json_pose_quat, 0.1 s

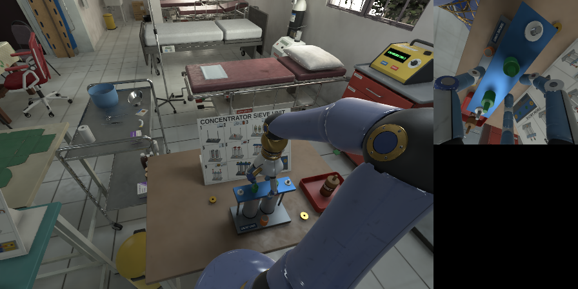R 387 -120 175, -3 0 -100, 100 2 -3, 60, tips 0 -48 147, 24 22 145, -24 22 145. Base. Camera 21 132 761, 71 -16 -69, -23 -97 0
{"arm": {"position": [0.387, -0.120, 0.175], "rotation": [0.014, -0.701, -0.713, 0.011], "gripper": 0.060, "thumb": [0.000, -0.048, 0.147], "index": [0.024, 0.022, 0.145], "middle": [-0.024, 0.022, 0.145]}, "base": [0.000, 0.000, 0.000]}

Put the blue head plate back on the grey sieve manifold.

{"arm": {"position": [0.386, -0.120, 0.176], "rotation": [0.014, -0.695, -0.719, 0.011], "gripper": 0.064, "thumb": [0.000, -0.049, 0.147], "index": [0.027, 0.023, 0.145], "middle": [-0.027, 0.023, 0.145]}}
